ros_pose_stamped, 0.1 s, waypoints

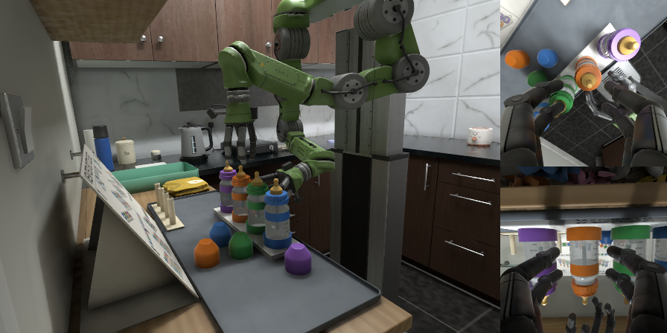R 393 46 77, 96 -1 -28, 1 100 0, 64, tips 19 -40 147, 18 40 147, -18 41 146, -18 -41 147. L 450 58 203, 0 0 -100, -72 -70 0, 55, tips 19 36 147, 18 -36 146, -18 -36 147, -18 36 147. Base. Camera 804 759 354, -46 -86 -22, -87 48 -5
right_pose: {position: {x: 0.3929, y: 0.0455, z: 0.0772}, orientation: {x: 0.003, y: 0.799, z: -0.003, w: 0.602}}
right_gripper: {position: 0.0641}
right_thumb: {thumb_x: 0.0190, thumb_y: -0.0398, thumb_z: 0.1467}
right_index: {index_x: 0.0184, index_y: 0.0403, index_z: 0.1468}
right_middle: {middle_x: -0.0184, middle_y: 0.0408, middle_z: 0.1465}
right_ring: {ring_x: -0.0184, ring_y: -0.0405, ring_z: 0.1469}
left_pose: {position: {x: 0.4503, y: 0.0584, z: 0.2031}, orientation: {x: 0.922, y: -0.388, z: 0.000, w: 0.000}}
left_gripper: {position: 0.0554}
left_thumb: {thumb_x: 0.0186, thumb_y: 0.0356, thumb_z: 0.1468}
left_index: {index_x: 0.0184, index_y: -0.0358, index_z: 0.1464}
left_middle: {middle_x: -0.0184, middle_y: -0.0361, middle_z: 0.1468}
left_ring: {ring_x: -0.0184, ring_y: 0.0355, ring_z: 0.1469}
base: {forward: 0.0000, left: 0.0000, turn_left: 0.000}

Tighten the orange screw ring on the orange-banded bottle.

right_pose: {position: {x: 0.3923, y: 0.0462, z: 0.0771}, orientation: {x: 0.002, y: 0.803, z: -0.001, w: 0.596}}
right_gripper: {position: 0.0651}
right_thumb: {thumb_x: 0.0189, thumb_y: -0.0400, thumb_z: 0.1467}
right_index: {index_x: 0.0184, index_y: 0.0411, index_z: 0.1471}
right_middle: {middle_x: -0.0184, middle_y: 0.0409, middle_z: 0.1464}
right_ring: {ring_x: -0.0184, ring_y: -0.0412, ring_z: 0.1464}
left_pose: {position: {x: 0.4500, y: 0.0491, z: 0.2034}, orientation: {x: 0.988, y: -0.154, z: 0.000, w: 0.000}}
left_gripper: {position: 0.0547}
left_thumb: {thumb_x: 0.0192, thumb_y: 0.0350, thumb_z: 0.1459}
left_index: {index_x: 0.0184, index_y: -0.0362, index_z: 0.1465}
left_middle: {middle_x: -0.0184, middle_y: -0.0360, middle_z: 0.1468}
left_ring: {ring_x: -0.0184, ring_y: 0.0354, ring_z: 0.1469}
base: {forward: 0.0007, left: -0.0001, turn_left: 0.000}
